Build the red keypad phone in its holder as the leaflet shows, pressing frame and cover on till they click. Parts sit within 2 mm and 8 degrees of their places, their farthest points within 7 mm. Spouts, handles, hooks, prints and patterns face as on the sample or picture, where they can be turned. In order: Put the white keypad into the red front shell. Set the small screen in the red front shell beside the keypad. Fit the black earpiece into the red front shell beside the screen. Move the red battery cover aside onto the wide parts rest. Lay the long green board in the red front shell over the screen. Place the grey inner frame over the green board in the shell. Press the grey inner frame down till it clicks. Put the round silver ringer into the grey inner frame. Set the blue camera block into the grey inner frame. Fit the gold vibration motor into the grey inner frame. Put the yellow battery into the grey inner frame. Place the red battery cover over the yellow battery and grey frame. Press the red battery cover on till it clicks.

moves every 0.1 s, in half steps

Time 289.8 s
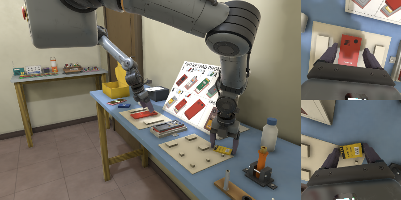C517 R573610434508598516584502445068e545496368 L495603536537591520549499413079e420494563

hold
hold
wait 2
R500488500
R498476501500502500500
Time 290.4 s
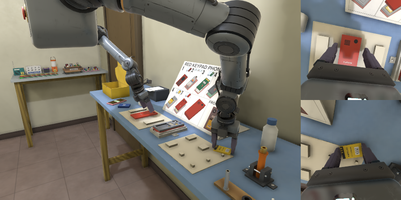C517 R572609435508598516584502445064e545496368 L495603536537591520549499413079e420494563

R494468506500508500500
R484466513498516501500
R470462525498524501500
R460460532500532500500
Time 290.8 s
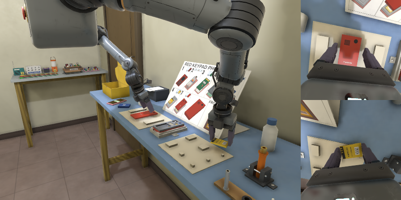C517 R569602438510598515577502436064e545493366 L495603536537591520549499413079e420494563

R463472529500534500500
R469486523500534500500
R471494522500536500500
R471496522498536501500
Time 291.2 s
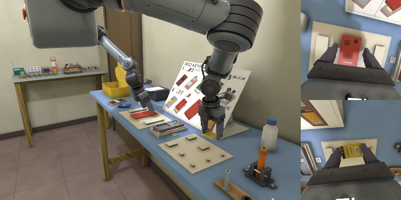C517 R561597443514598512557502418064e545495369 L495603536537591520549499413079e420494563

R469498523498534501500e501506531
R467498524499534498500e499510532
R466500525499536498500e495516534
R464500526498536501500
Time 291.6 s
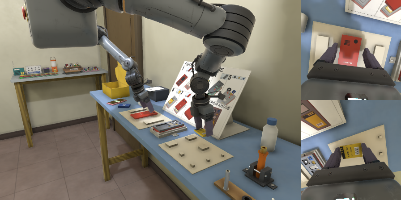C517 R554597448517598507532501405064e545497376 L495603536537591520549499413079e420494563

R467498527500534500500
R466500525500536500500
R463500524498536501500
R465498528498534501500
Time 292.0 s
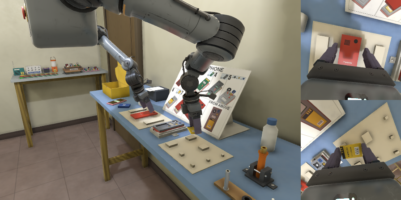C517 R546597454518598502506501400064e543501385 L495603536537591520549499413079e420494563

R465498528500534500500e493506547
R464500526500536500500e496496548
R466498525500536500500e496490552
R466498525500536500500e493490551
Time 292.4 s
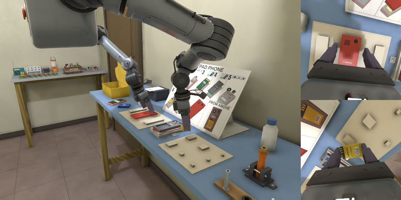C517 R538596460517598497479501402064e541501395 L495603536537591520549499413079e420494563

R464498526498536501500e491490552
R464500526498534501500e490488553
R464498526500534500500e488490549
R464498526500536500500e487488548
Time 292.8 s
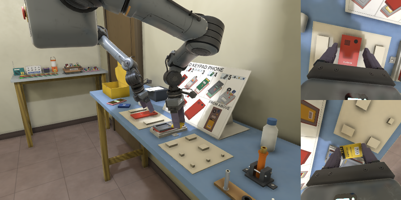C517 R530596465516598492454500411064e539499407 L495603536537591520549499413079e420494563

R464500526500536500500e485488549
R464498526500536500500e482490548
R466500525498534501500e480492544
R467502524499534503500e481490542
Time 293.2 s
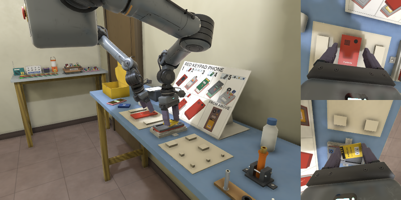C517 R522596471513598488431500427064e535497417 L495603536537591520549499413079e420494563

R470506520501532502500e483492536
R474510518500528500500e482492534
R477514517500524500500e483494532
R481514515500520500500e484494526
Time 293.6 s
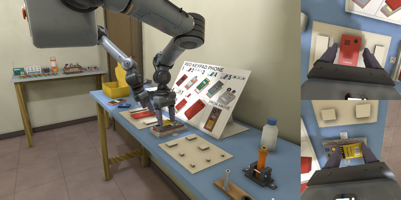C517 R516598475509598485417499444064e531495425 L495603536537591520549499413079e420494563

R487512509500514500500e488494520
R492508506500508500500e492496511
Re497498504
hold
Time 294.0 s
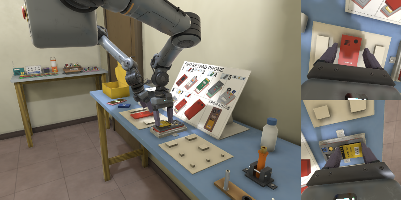C517 R514600477508598485413500450064e529495428 L495603536537591520549499413079e420494563

hold
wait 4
R499506498501502497500
R499512498503500496500
R499514498
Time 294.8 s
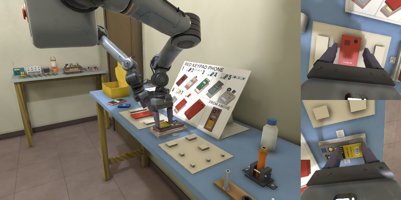C517 R514602476509599486413501451064e529495428 L495603536537591520549499413079e420494563

R502512499
hold
hold
hold
R500502500500502500510
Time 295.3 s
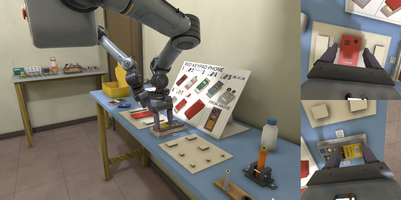C517 R514603476509599486413501450064e528496428 L495603536537591520549499413079e420494563

R500502500500502500507
hold
hold
hold
hold
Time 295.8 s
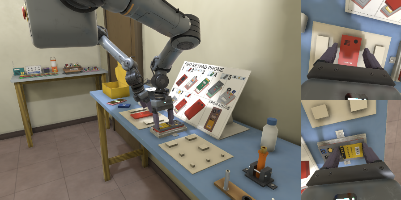C517 R515603476509599486413501451071e528496428 L495603536537591520549499413079e420494563

R498496501
R498488501
R502486499
R504494495
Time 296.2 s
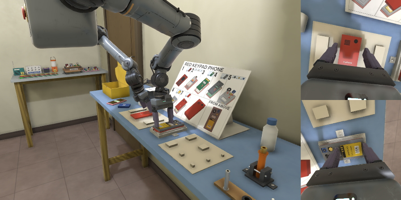C517 R514601476509599486413501451071e529495428 L495603536537591520549499413079e420494563

R503500494499500498472
R501502493
hold
R501504497
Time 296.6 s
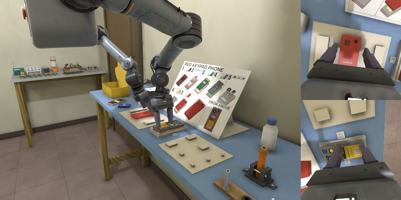C517 R515601475510598485413502451052e530495427 L495603536537591520549499413079e420494563

R500504500
hold
hold
hold
R500504500
